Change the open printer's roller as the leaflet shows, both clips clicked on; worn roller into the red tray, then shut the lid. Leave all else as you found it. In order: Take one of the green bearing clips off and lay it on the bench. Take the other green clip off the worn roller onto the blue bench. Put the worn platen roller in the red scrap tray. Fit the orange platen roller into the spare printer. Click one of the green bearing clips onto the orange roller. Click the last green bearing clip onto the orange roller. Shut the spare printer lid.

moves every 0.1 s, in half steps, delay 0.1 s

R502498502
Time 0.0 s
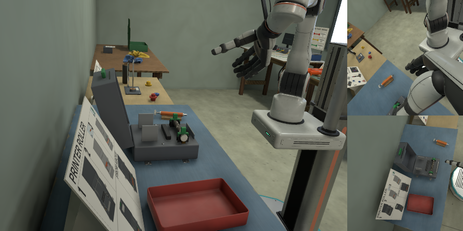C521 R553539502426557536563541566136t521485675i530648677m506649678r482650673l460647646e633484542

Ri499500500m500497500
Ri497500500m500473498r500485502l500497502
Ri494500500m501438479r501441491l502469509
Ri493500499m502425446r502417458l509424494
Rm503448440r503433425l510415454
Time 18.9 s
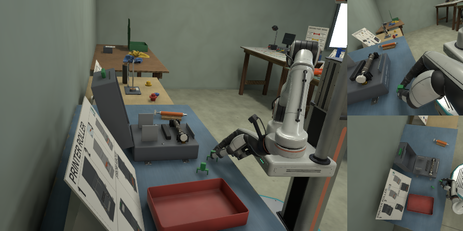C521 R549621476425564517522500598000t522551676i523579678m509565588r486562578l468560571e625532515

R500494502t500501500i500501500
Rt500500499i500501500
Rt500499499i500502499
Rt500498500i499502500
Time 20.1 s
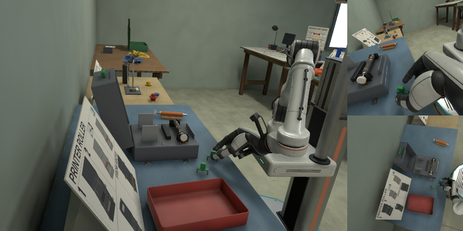C521 R551619475425564517522500598019t521538677i522596678m509560602r486557592l470554582e626531516

R520454503512488488500m499501502
R501458508519484483500m499501502l500501502
R484468512521480481500
R474476514521478479500
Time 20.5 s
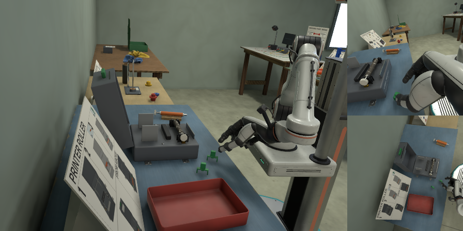C521 R554610476431570516511488599019t521538677i522596678m509561604r486558594l470555584e629528520

R474476514523478479500m500501501
R474478514523480479500
R476480512521480481500
R474482512521478481500
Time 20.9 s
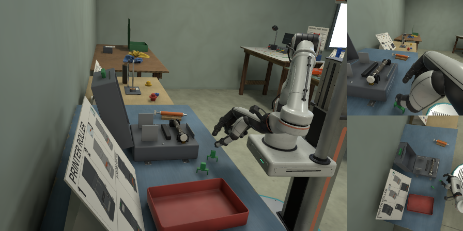C521 R549606479441579518491472596019t521538677i522596678m509562605r486558594l470555584e629526524

R476484514521478479500
R476484514521478479500
R476484512521478481500
R474484512521478481500
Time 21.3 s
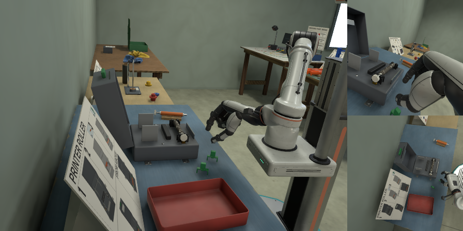C521 R544603481451584522470460587019t521538677i522596678m509562605r486558594l470555584e629524528

R474486512521478479500
R476488512521478479500
R476488512521478481500
R476488510521478481500
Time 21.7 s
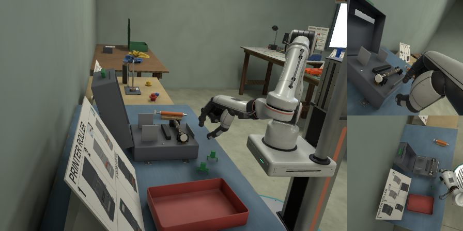C521 R538601484461587529449453572019t521538677i522596678m509562605r486558594l470555584e628523530

R476488510521478479500
R476490512521478479500
R476490512521478481500
R476490512519478481500
